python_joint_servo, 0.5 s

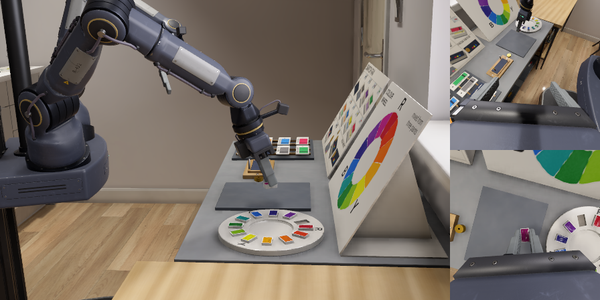R joints 42 39 30 91 130 -36 10, 555 -382 65, 35 1 -94, 3 -100 0, 18. L joints -10 17 -5 112 38 47 75, 429 49 234, 13 -73 -68, -99 -13 -5, 110. Torso joints 461. Camera 234 -1562 453, 18 95 -25, 98 -19 -4
right.servo_j([0.728, 0.685, 0.517, 1.591, 2.261, -0.629, 0.169])
right.gripper.move(0.018)
left.servo_j([-0.177, 0.291, -0.082, 1.956, 0.672, 0.821, 1.311])
left.gripper.move(0.110)
torso.move(0.461)

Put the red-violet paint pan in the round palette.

right.servo_j([0.927, 0.841, 0.667, 1.242, 2.372, -0.813, -0.301])
right.gripper.move(0.000)
